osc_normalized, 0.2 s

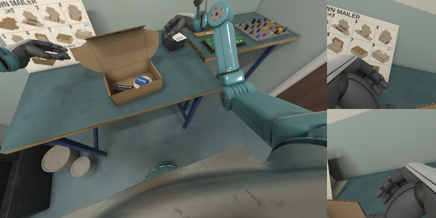R 697 -214 965, 20 82 -54, 97 -23 0, 32, tips 15 23 125, 21 70 126, 4 70 125. L 686 210 963, 23 -81 -55, -96 -28 0, 30, tips 16 -25 125, 21 -69 126, 4 -69 126. Base. Camera 187 -22 1219, 48 -17 -86, -33 -94 0

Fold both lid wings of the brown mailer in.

[0.008, 0.076, -0.004, 0.000, 0.000, 0.097, 0.47, 0.004, 0.032, -0.001, 0.000, -0.028, 0.000, 0.010, -0.022, 0.000, -0.132, -0.096, -0.004, 0.000, 0.000, 0.098, 0.55, 0.000, -0.034, 0.000, 0.000, 0.038, 0.000, 0.000, 0.029, 0.000, 0.000, 0.000, 0.000]
